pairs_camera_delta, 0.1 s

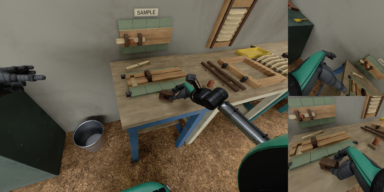R 146 -3 582, -61 34 71, 38 -66 65, 20, tips 15 30 124, 24 66 125, 7 65 125, -10 41 58, -21 40 53. L -349 -72 363, 61 -30 74, 79 31 -53, 96, tips 15 12 123, 24 -105 124, 6 -106 125, -10 -40 66, -22 -39 60. Base. Head -17 40. Camera 472, 3 -69 -72

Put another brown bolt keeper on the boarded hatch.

R: position x=-28 y=-5 z=-2 rotation rx=+0.2 ry=+5.9 rz=+6.2 grip=-15 thumb thumb_x=+3 thumb_y=+25 thumb_z=-10 index index_x=-2 index_y=-13 index_z=-4 middle middle_x=-1 middle_y=-12 middle_z=-5 ring ring_x=-1 ring_y=+1 ring_z=-2 little little_x=+0 little_y=+1 little_z=-2 | L: position x=+0 y=+0 z=+0 thumb thumb_x=+0 thumb_y=+0 thumb_z=+0 index index_x=+0 index_y=+0 index_z=+0 middle middle_x=+0 middle_y=+0 middle_z=+0 ring ring_x=+0 ring_y=+0 ring_z=+0 little little_x=+1 little_y=+0 little_z=+0
